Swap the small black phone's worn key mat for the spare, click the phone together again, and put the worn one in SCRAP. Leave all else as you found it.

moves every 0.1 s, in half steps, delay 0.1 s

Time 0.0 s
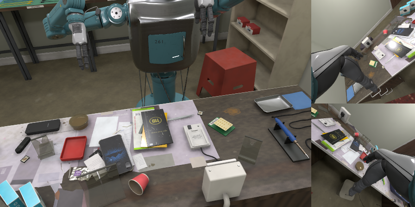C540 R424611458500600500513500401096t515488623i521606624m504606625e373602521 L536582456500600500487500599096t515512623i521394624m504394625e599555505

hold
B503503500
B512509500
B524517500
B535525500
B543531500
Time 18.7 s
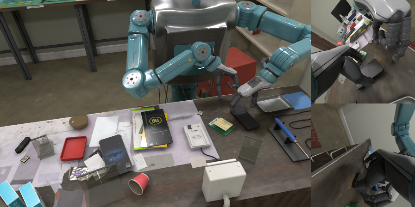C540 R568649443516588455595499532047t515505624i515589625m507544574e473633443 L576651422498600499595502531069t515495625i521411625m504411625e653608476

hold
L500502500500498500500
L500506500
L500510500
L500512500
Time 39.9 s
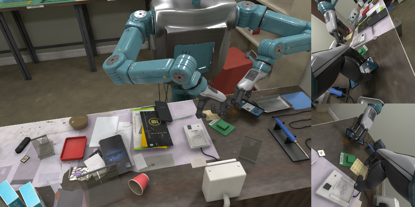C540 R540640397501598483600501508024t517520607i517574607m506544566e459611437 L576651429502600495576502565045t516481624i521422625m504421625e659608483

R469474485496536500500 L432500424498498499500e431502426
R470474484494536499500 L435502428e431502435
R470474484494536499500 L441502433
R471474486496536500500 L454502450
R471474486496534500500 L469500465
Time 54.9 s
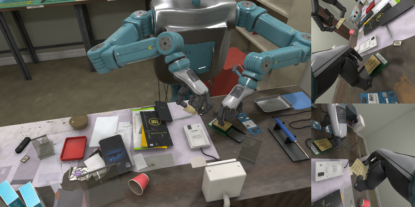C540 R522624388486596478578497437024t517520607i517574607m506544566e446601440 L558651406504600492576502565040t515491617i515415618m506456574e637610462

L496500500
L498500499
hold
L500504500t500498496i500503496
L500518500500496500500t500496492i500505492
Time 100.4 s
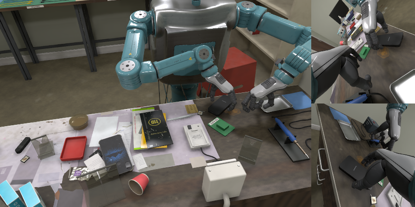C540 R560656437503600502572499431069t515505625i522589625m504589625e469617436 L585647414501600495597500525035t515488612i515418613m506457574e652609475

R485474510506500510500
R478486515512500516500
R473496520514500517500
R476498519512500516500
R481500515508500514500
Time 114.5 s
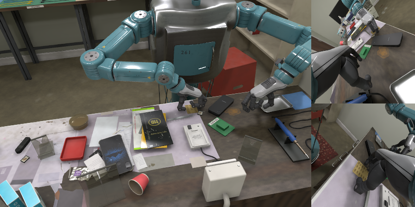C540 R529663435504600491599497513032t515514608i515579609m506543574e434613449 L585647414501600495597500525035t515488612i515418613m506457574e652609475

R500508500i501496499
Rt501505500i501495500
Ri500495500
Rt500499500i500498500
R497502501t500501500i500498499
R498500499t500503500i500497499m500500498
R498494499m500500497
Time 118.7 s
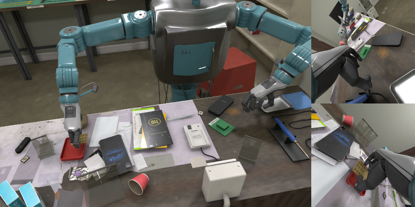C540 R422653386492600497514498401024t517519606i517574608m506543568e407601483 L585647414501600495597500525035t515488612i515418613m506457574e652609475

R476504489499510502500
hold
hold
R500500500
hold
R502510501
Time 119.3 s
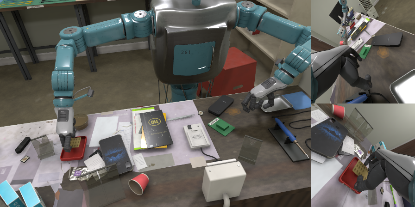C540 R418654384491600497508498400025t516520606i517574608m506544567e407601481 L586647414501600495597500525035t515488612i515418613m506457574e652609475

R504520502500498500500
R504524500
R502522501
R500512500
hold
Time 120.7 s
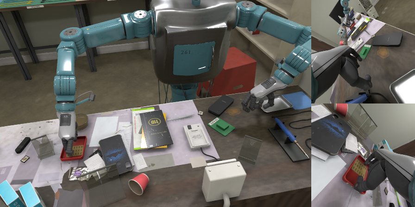C540 R418659385491600497509498400027t516518606i517576608m506544567e407602480 L585647414501600495597500525035t515488612i515418613m506457574e652609475

Rt500492509i499507509m500499505
Rm500500505
Rt499498502
Rt498499501m500500502
Rt499498500m500500501
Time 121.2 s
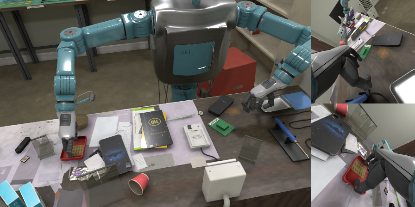C540 R418659385491600497509498400039t515510616i515584617m506544572e407602480 L586647414501600495597500525035t515488612i515418613m506457574e652609475

R500498500
R500486500i499501500
R500474500
R500472500t501500500
R500478500
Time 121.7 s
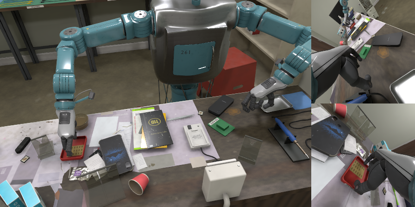C540 R418657385491600497509498400041t514508616i515584617m506544574e407601481 L585647414501600495597500525035t515488612i515418613m506457574e652609475

R500486500
hold
hold
hold
R500484500t500497506i500505508 L499486506t500505507i500495509
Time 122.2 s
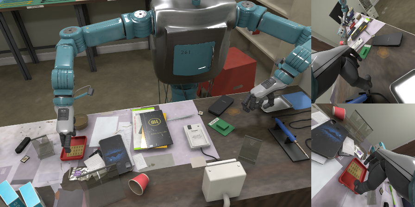C540 R418653385491600497509498400041t515509616i515585617m506544574e407601481 L585647414501600495597500525035t515488612i515418613m506457574e652609475

R501464503t501490508i501511508 L498470512t500509512i500492513
R504446518t499485507i501513506 L498452517t496514511i500486511
R509438534i501508502 L497442521t498516506i500486504
R512434550t502493501i500506500 L498438524t503512502e509466505
R515432556t500496500i500503500 L497440521t502506500
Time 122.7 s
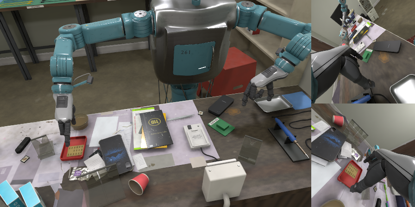C540 R419643388491600497509498400061t515495624i515599625m506544574e406598484 L585638417501600495597500525057t513502624i515403625m506457574e653606476

R516436554t500498500 L498454517t501502500
R514446549 L498468512
R510458535 L499484506
R507472524
R504486514
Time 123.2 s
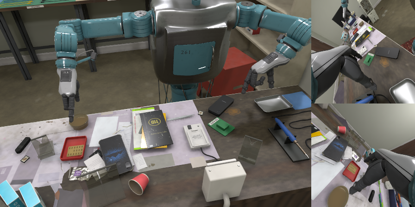C540 R423627402491600497509497400066t515491624i515602625m506544574e403595494 L585627421501600495597500525066t515509624i515398625m506457574e654600476

L500500500
hold
hold
hold
hold
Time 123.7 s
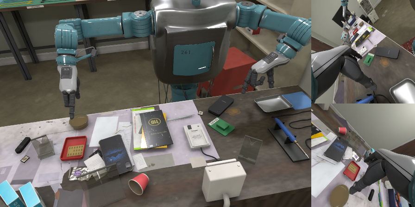C540 R424626403491600497509498400066t515491624i515602625m506544574e403595495 L585627421501600495597500525066t515509624i515398625m506457574e654600476

hold
hold
hold
hold
hold
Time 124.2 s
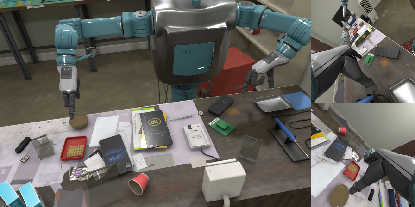C540 R424626403491600497509498400066t515491624i515602625m506544574e403595495 L585627421501600495597500525066t515509624i515398625m506457574e654600476

done
